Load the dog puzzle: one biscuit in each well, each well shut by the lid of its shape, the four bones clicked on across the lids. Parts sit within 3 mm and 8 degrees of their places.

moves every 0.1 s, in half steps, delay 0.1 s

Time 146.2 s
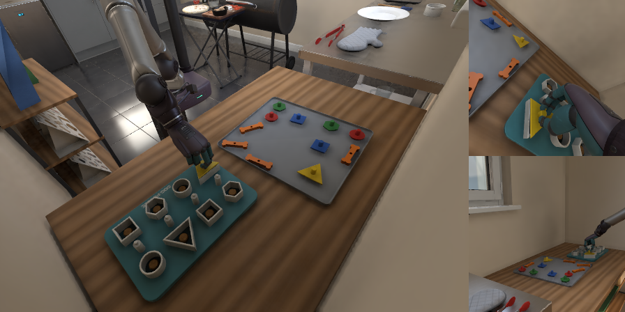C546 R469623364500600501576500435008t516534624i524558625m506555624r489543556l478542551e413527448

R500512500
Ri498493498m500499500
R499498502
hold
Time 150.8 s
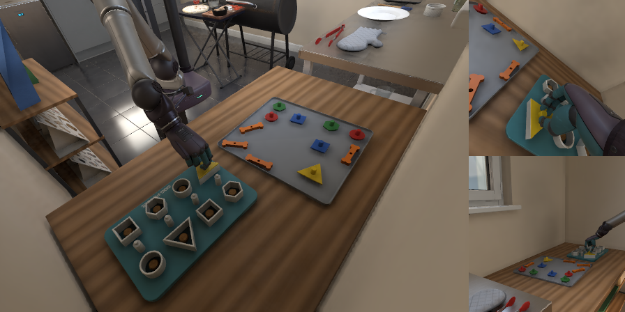C546 R469624364507600501576496435008t516533624i524557625m505554624r489543556l478542551e409529447

hold
R499500502
R499502502
R499504502
R499506502
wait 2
R499502502t500509497m500498499
R499500502t500504499i500498500m500499500
R499498502t500499500i500501500m500501500
R500492503t500497500i500503500m500503500
R505476503t500495500i500504500m500505500
R518460506t500493500i500508500m500511501r500499502l500499501
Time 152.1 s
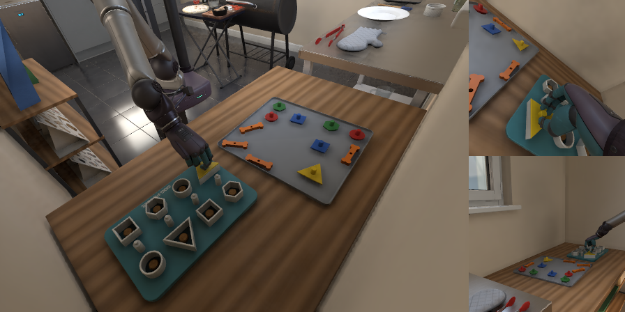C546 R469624364507600501576496435011t516532624i524559625m505555624r489543556l478542551e409529447

R548454515499500502500t500496500r500498506l501498505
R583460522r500498504l500499503
R610474529500502503500m501502500r501497504l501498506
R620486531500502503500m501501500r501498504
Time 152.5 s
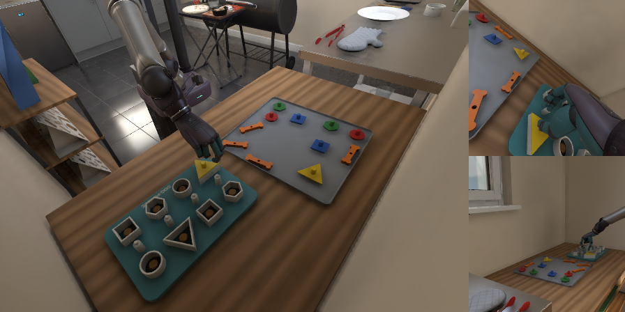C546 R479617367506600501576496435025t515526624i524567625m505566625r490541560l478540555e414526450

R623494533l501499504
R625496535499502502500
R625498535499502502500r500500502l500500501
R626498533l500500501
